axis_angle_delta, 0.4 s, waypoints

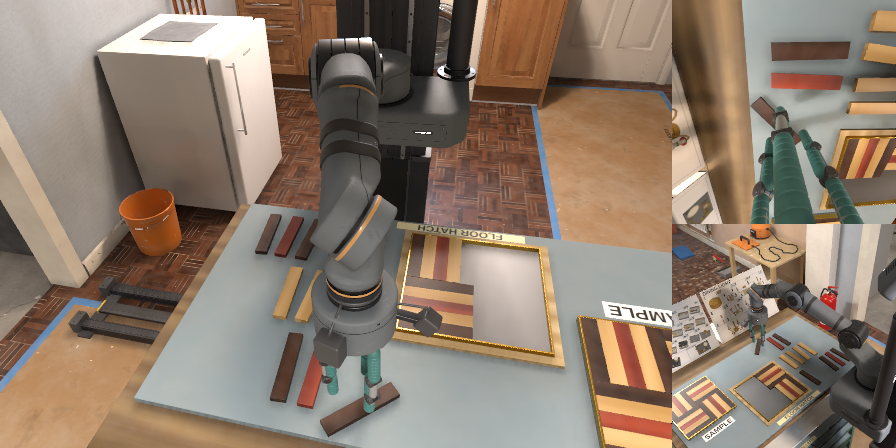R 695 50 63, -1 0 -100, -74 -68 1, 50. Base. Camera 1062 117 667, -75 -17 -64, -19 98 -4

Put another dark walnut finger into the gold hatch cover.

position: 0.4 -0.1 -0.2; rotation: -0.10 -0.10 -0.99 3.1
base: 0.0 0.0 0.0
